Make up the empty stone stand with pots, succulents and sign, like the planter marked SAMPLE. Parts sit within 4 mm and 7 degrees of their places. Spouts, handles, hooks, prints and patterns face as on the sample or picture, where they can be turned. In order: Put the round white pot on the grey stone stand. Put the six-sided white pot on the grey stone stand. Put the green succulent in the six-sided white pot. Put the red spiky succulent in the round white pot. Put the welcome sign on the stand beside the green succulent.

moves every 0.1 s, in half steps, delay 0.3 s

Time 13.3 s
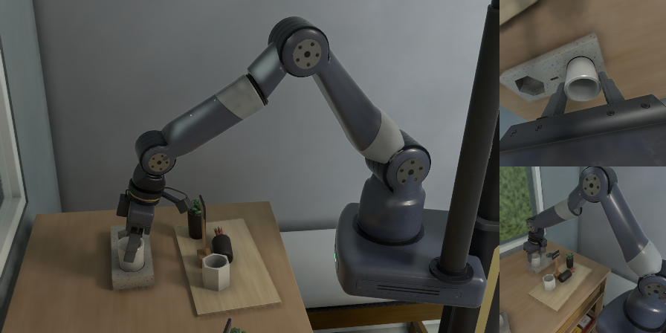C527 R441691518472596497512500401054e525586540

hold
hold
R504500501
hold
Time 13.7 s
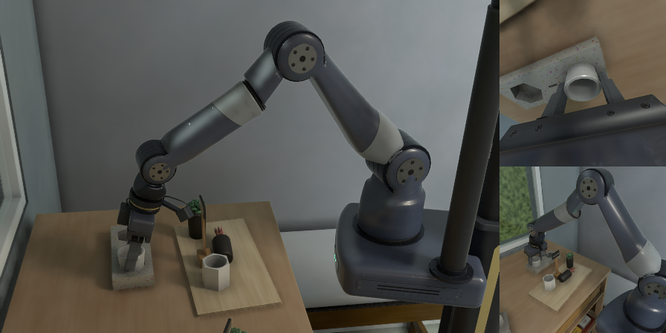C527 R441695518472596497512500401054e523587539

R501502501500500500515
hold
hold
hold
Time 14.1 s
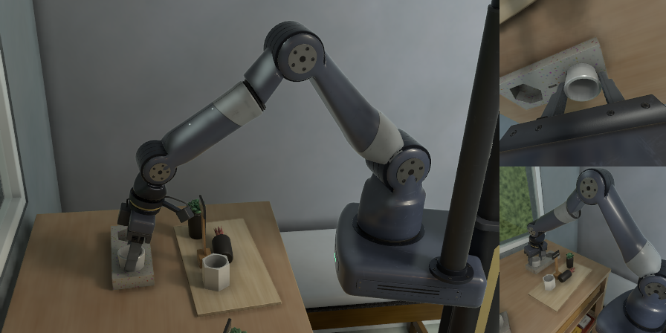C527 R442695518472596497512500401055e523587539

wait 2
R507484501500500500505
R517468499
R532448494500504500500
R548434487499508501500
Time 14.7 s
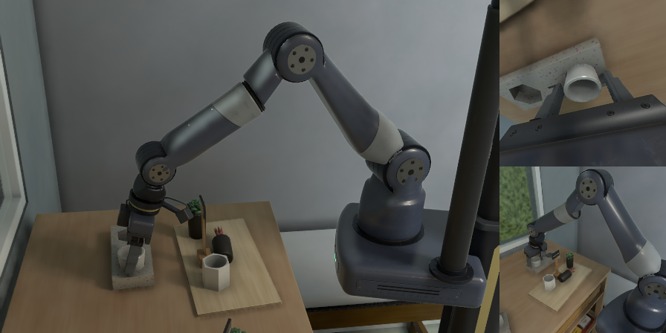C527 R442694518473596497512500401070e524587539

R564434475499516501500
R574446465500524500500
R582462456500530500500
R587480455500532500500
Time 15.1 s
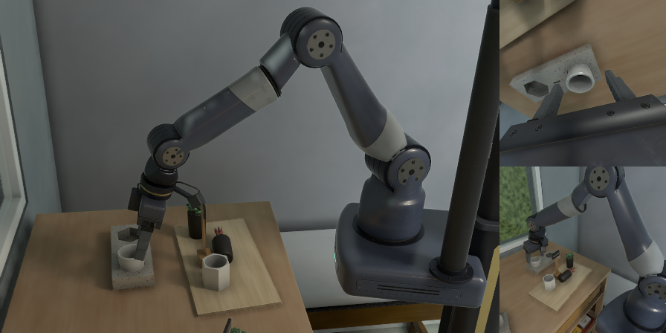C527 R449683515472596497508500400074e531580540

R595496468500532500500
R599508488499528499500
R594518508499518499500
R580524522500510500500
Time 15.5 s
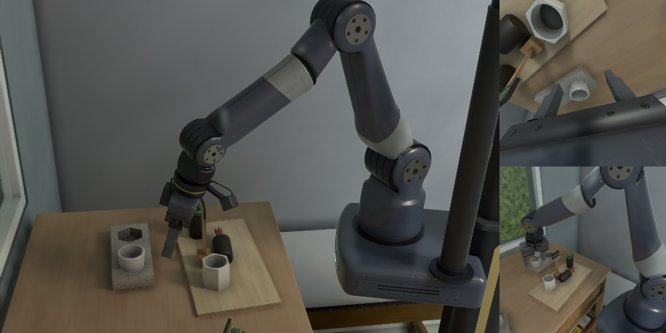C527 R471677505472596505482500402074e548572537

R558522526
R536514520500502497500
R516506509
R504500504
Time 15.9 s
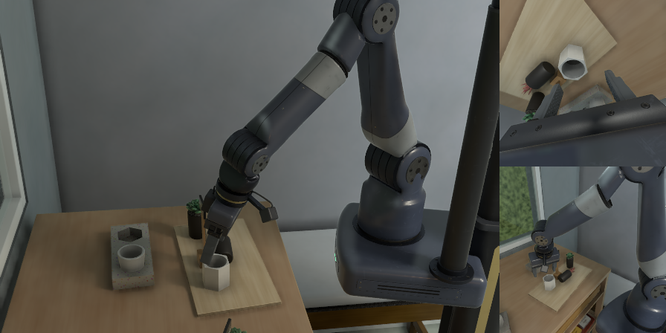C527 R487681508473596508473500404074e555568538

hold
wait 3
R500500503
hold
hold
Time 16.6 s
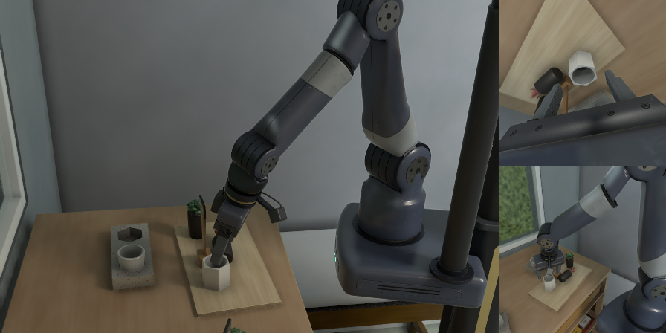C527 R490682510474596508472500404074e557567539

hold
R497510503499500501497
R494524503499502501500
R490542505500504500497
R487550505
R489544506
R493528505499500501500
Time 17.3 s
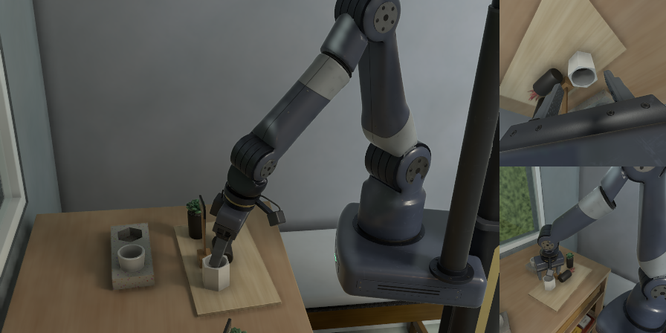C527 R489686510473596508471500404068e553569537

R497514503
hold
R501500501500500500497
R501498501500500500497
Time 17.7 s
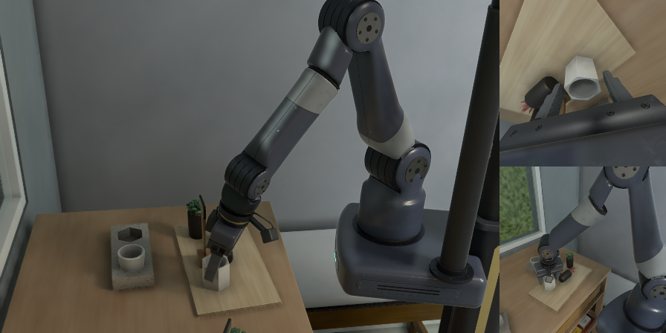C527 R486694511473596508471500404068e548572535

R501498501
hold
hold
R501498501500500500497
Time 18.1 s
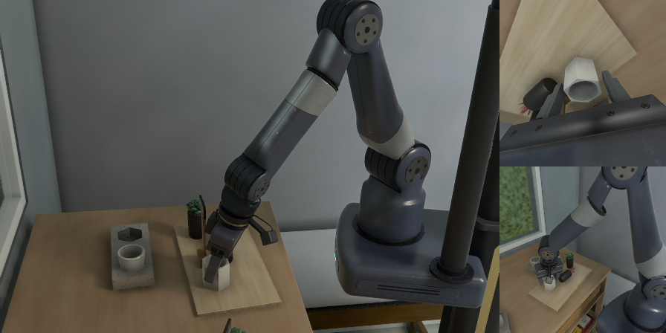C527 R486695511473596508471500404065e548572535

hold
R501500501500500500497
hold
R500498503500500500497
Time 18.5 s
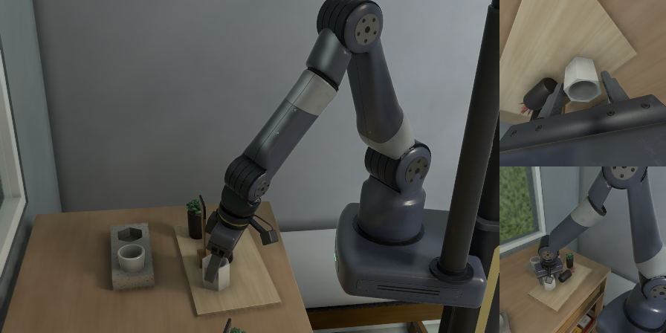C527 R486695511473596508471500404062e548572535

R500498503
R501498501499500501497
hold
R501500501500500500497
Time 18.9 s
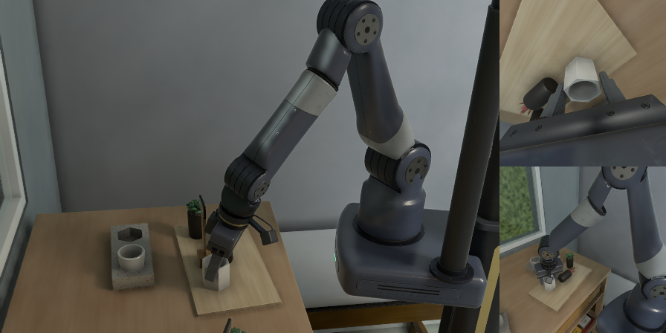C527 R486695511473596508471500404056e548572534

hold
R500500503500500500497
hold
hold
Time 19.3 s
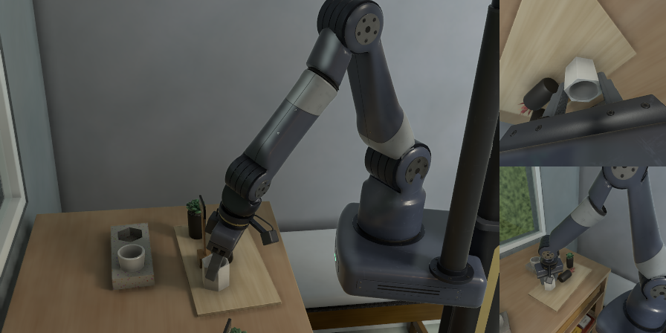C527 R486695511473596508471499404051e548572535

hold
R497486497
R490468493
R480444487
R470424483
R458412486
R446412496
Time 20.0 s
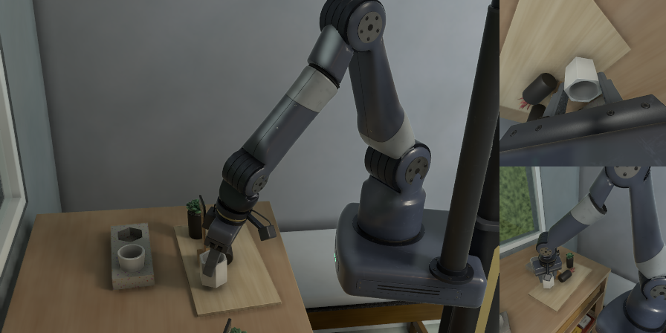C527 R485690509473596508471499404051e549571535

R436430520500502500500
R428450542
R428484564
R432512576
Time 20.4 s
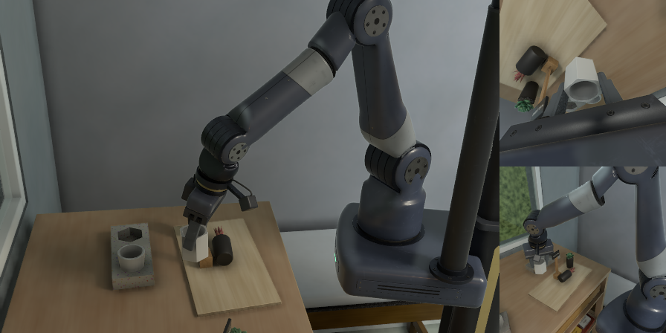C527 R474672507473596508471499404051e552569538

R437528580499502501500
R438534579
R439540575500500500500
R439544572
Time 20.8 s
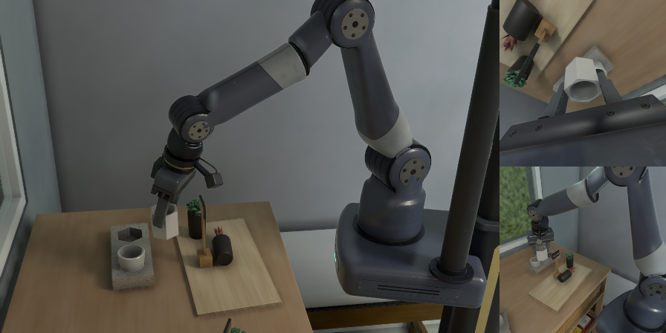C527 R458670521473596508470499405051e545572542

R442544569
R449540561
R464530545
R477518528
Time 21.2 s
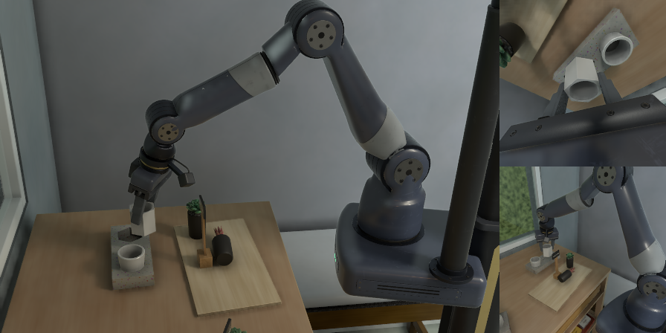C527 R444680538474596507469499405051e533578547

R491506513
hold
hold
hold
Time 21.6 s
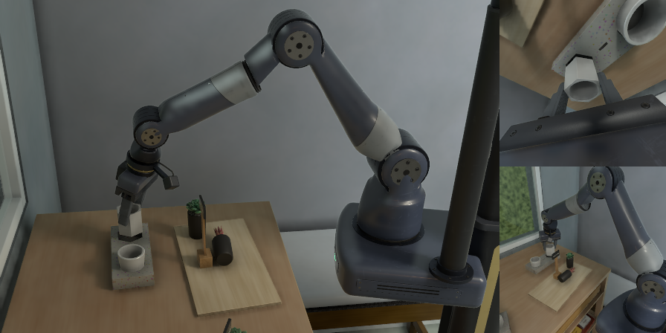C527 R437686546474596507469499405051e524584550

hold
hold
R503496500
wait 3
R501506501
